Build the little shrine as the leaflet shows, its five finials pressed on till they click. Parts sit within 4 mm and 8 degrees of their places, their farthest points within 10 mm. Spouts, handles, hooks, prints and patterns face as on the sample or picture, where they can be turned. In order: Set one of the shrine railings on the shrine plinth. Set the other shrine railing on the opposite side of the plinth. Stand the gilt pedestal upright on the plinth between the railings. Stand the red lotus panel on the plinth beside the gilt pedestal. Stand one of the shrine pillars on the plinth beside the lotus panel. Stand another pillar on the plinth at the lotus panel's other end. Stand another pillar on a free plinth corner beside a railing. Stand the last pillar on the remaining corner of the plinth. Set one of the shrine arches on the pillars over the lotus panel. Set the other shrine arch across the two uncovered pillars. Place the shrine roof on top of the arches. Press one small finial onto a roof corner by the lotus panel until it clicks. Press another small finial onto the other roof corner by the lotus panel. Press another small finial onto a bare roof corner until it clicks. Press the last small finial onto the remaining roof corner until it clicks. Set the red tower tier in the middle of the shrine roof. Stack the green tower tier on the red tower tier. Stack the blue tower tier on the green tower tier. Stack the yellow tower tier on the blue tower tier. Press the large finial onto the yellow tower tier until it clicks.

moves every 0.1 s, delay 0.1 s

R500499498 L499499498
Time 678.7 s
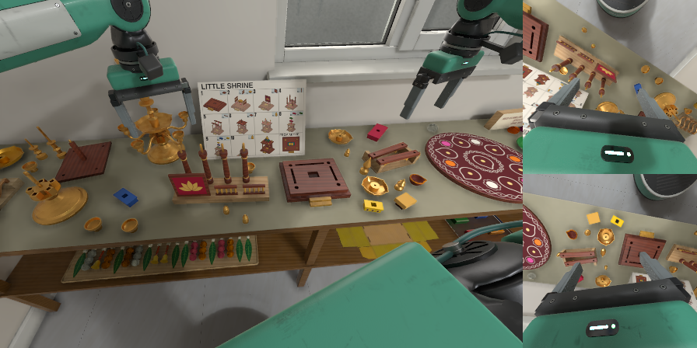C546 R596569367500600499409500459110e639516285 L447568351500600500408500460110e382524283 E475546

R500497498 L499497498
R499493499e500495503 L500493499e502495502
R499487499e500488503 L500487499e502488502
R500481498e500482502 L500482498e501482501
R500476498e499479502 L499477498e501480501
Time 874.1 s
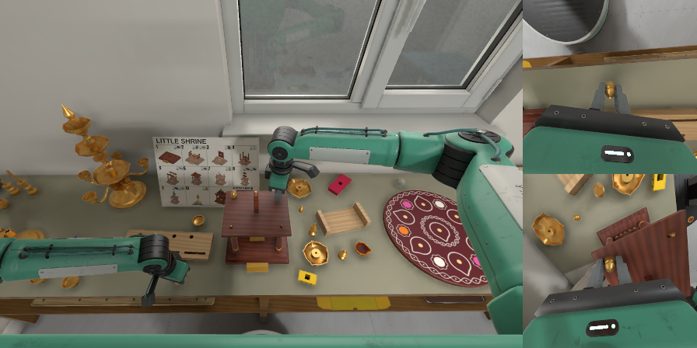C547 R512642358501600500474501403018e598572325 L432687306501600500403501526018e352589281 E500547

R501493499500500500500
hold
R500494499
R501500499
R501506499
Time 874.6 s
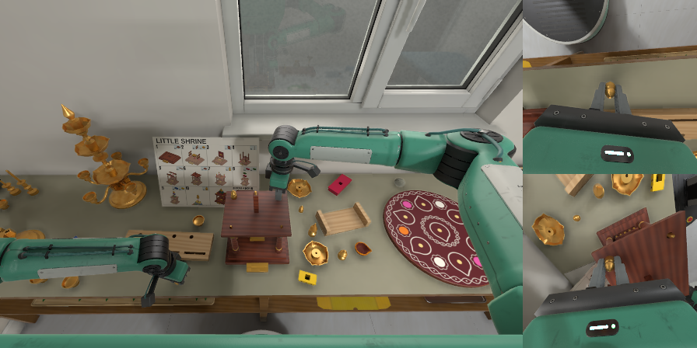C547 R512642357501600500474500403018e599571325 L431687306501600500403501526018e352589281 E500547

R501508499
R501512499
hold
hold
hold
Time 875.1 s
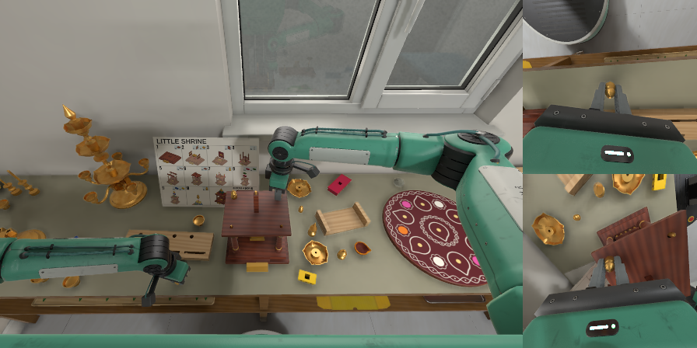C547 R511643359501600501474501403018e598572326 L431687307501600500403501526018e352590282 E500547

hold
R502511498
hold
R502510498
R502506498
R502501498500501500510
R502500498500501500506
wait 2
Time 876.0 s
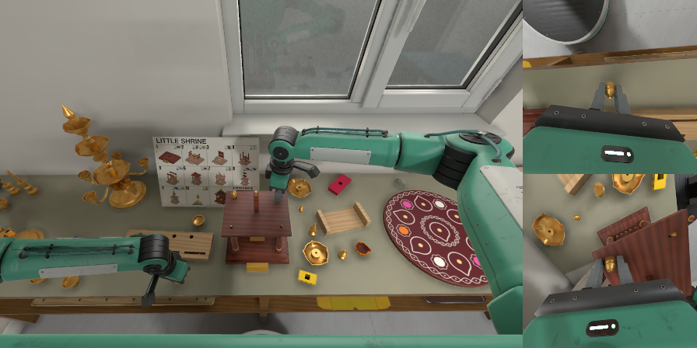C547 R512643358501600501473501404024e599572325 L431687306501600500403501526018e352589281 E500547

R501498498
R501495498
R501491499
hold
R501497499
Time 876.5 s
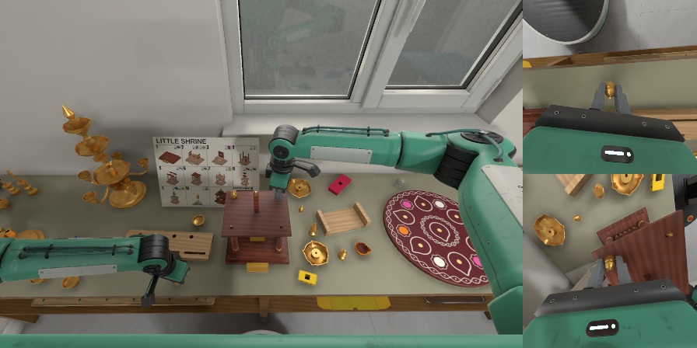C547 R512641358501600500473501404024e599571325 L431687306501600500403501526018e352589281 E500547

R501499499500500500476
hold
hold
hold
hold
R500500499
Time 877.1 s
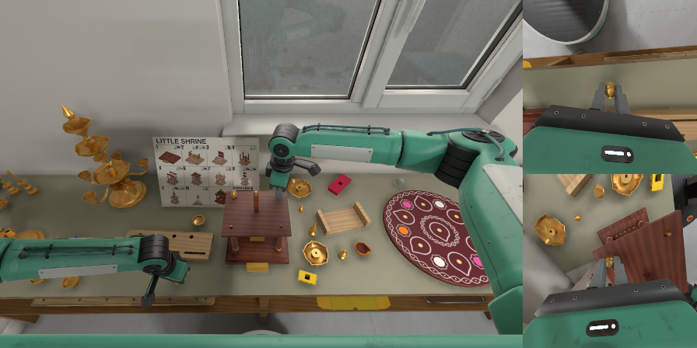C547 R512640358501600500473501404015e599571325 L431687306501600500403501526018e352589281 E500547

R501502499
R501507499e497501501
R501512499
R501516499
R502519499
hold
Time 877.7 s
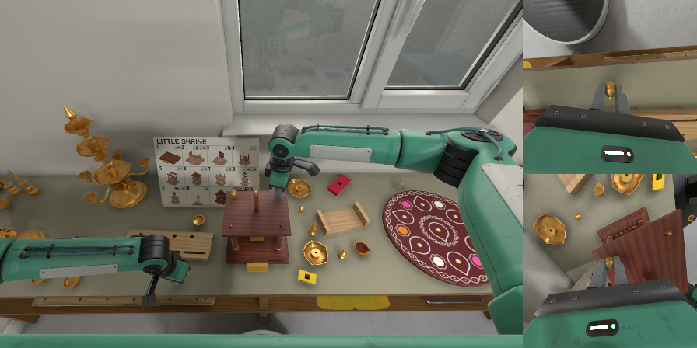C547 R511641359501600501474501404015e598571326 L432687307501600500403500526018e352590283 E500547

hold
R503519498
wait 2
R503510498
R503502498499500499514
R502500499
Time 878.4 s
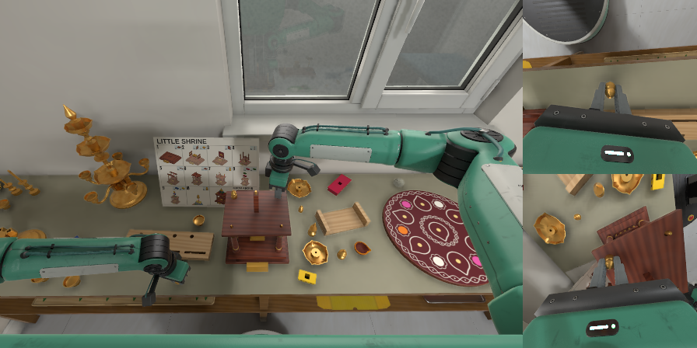C547 R511641359500600501474501404015e599571326 L432687307501600500403501526018e352590283 E500547

hold
hold
hold
hold
hold
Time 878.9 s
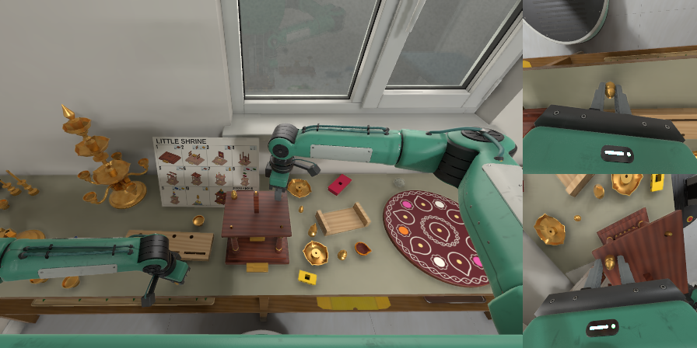C547 R512641358501600500474501404029e599571325 L431687306501600500403500526018e352589281 E500547

hold
R501493499
R501486499
R501480499
R502477499500501500505
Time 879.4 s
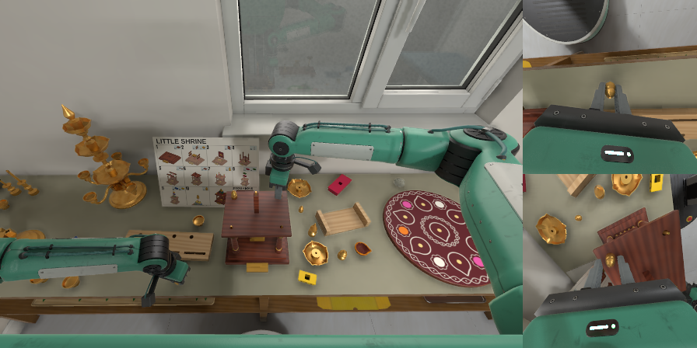C547 R512638358501600500474501404029e599569325 L431687306501600500403501526018e352589281 E500547

R509476504500506501500
R517480510500511501500e511490496
R524492515500515500500e512493495
R527502517500518500500
R529508518500519500500
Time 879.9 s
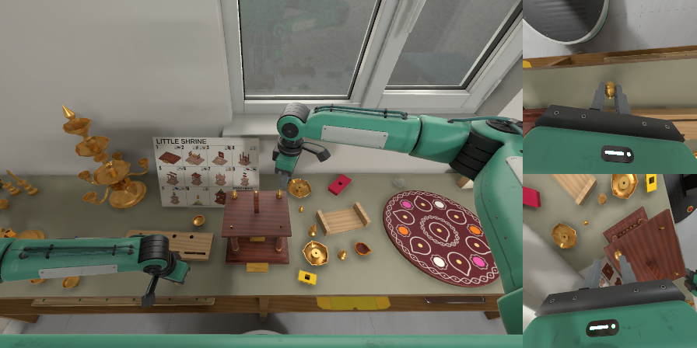C547 R518628362501600500460501408034e604564324 L431687306501600500403501526018e352589281 E500547

R529510518500519500500
R529512517500519500500
R528516517500519500500
R525528516500517500500
R521540513500514500500e501518497
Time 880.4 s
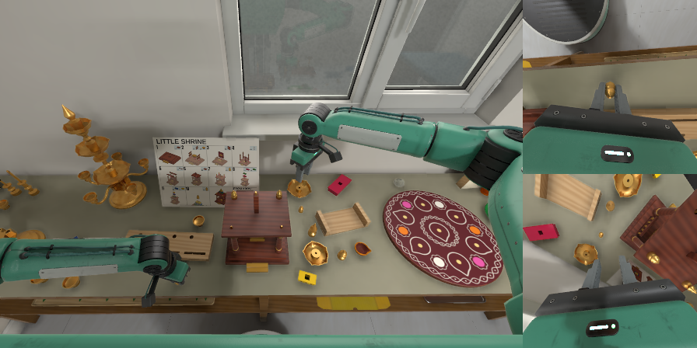C547 R533635372500600500430500429034e610568319 L431687306501600500403501526018e352590281 E500547

R514550507500509499500e496521499
R507553503501504499500e492524500
R502555499e489528500
R500552499e488527499
R501543498e489524499
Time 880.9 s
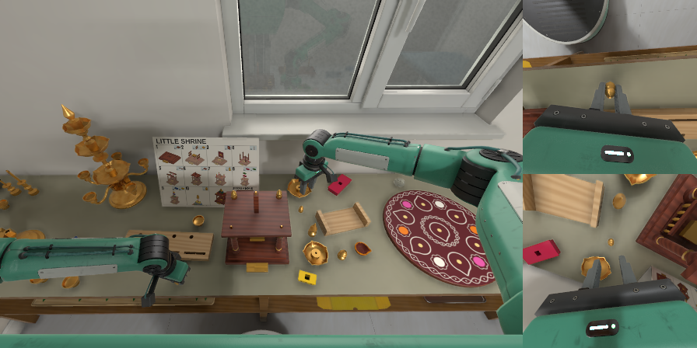C547 R539661376501600500420500440034e609580318 L431687306501600500403500526018e352589281 E500547

R501530499e491516500
R500515499
R500504499
hold
hold
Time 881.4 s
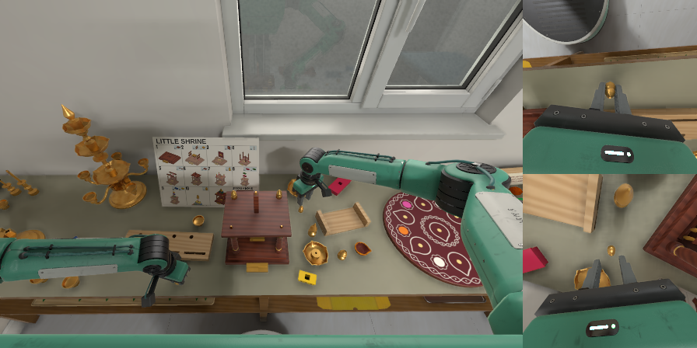C547 R539676376501600500420500440034e605587318 L431687306501600500403501526018e352589281 E500547

R500509499
R499521499
R498531498500500501500
R499532498
R501525499
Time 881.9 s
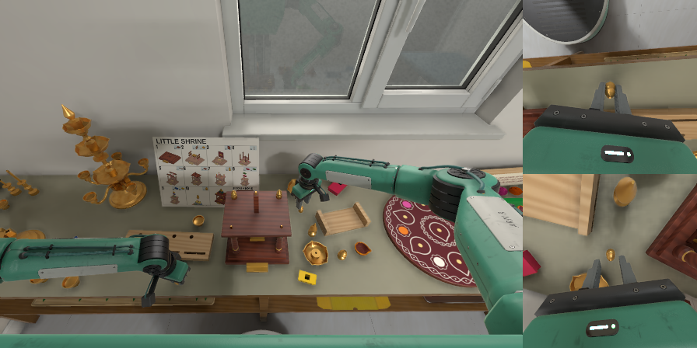C547 R538684376500600500420500439034e603592318 L431687306501600500403500526018e352589281 E500547

R501514499
R501506499
hold
hold
R500498499500500500466
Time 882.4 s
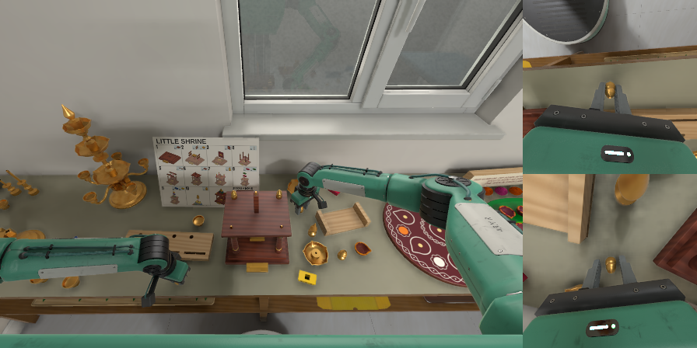C547 R538692376500600500420500439034e600596317 L431687306501600500403501526018e352589281 E500547

hold
hold
hold
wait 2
R501497499
R501493499
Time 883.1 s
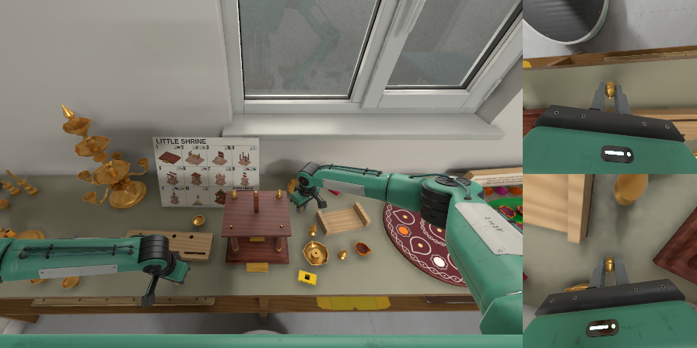C547 R538691376500600500420500439018e600596317 L431687306501600500403501526018e352589281 E500547

R500488500e501492503
R500483499
R500472499
R500460499
R500453499
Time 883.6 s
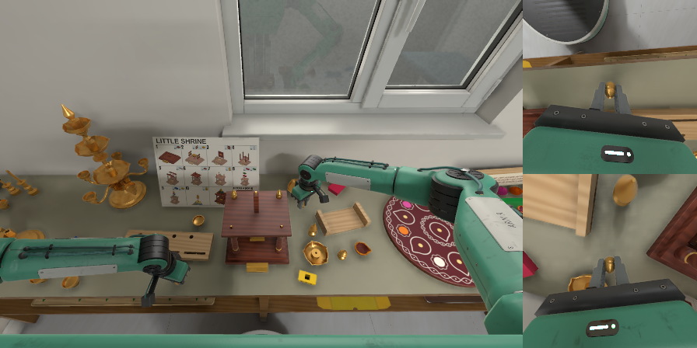C547 R538681376500600500420500439018e603591318 L431687306501600500403501526018e352589281 E500547

R500450499e509476503
R499449497500501500500e509473503
R497450494500502500500e508476502
R492454486499505500500e508480500
R487458479499509500500e506483500
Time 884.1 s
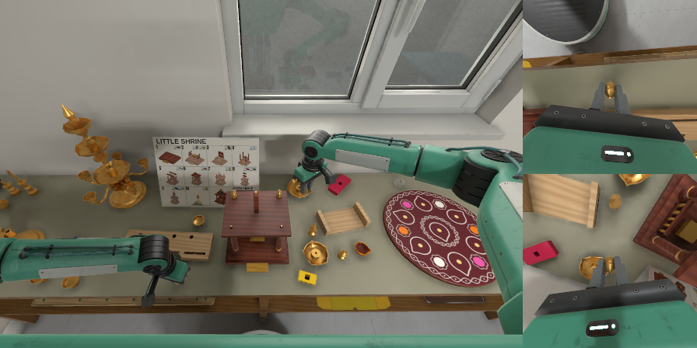C547 R537655374500600501419500442018e610578318 L431687306501600500403501526018e352589281 E500547

R482466470499513500500e504487500
R479473464499515500500
R477479461499516500500
R476483460499517500500
R476485460500517500500
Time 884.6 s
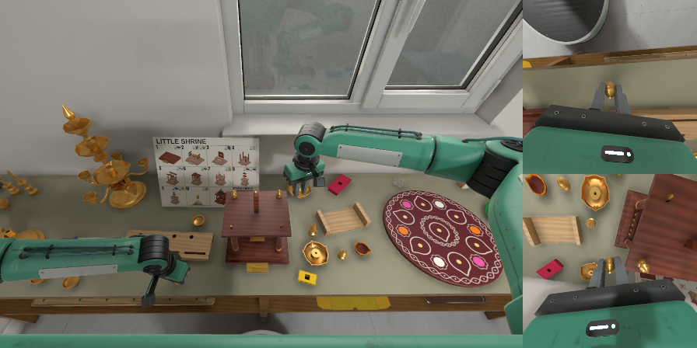C547 R526639357500600500406500465018e612572318 L431687306501600500403500526018e352589281 E500547

R476486460500517500500
R476489459499517500500e488499507
R477493461499517500500
R483502471499513500500
R490510482499508500500
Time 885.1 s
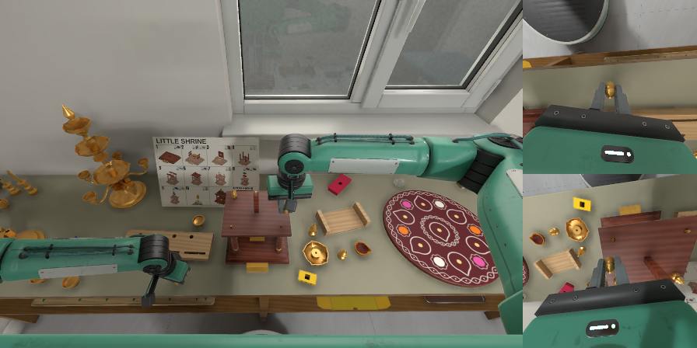C547 R514634336500600501400500496018e607571321 L431687306501600500403501526018e352589281 E500547

R496508491
R500502497500501500500
hold
hold
R502502493501500500500
R502505488
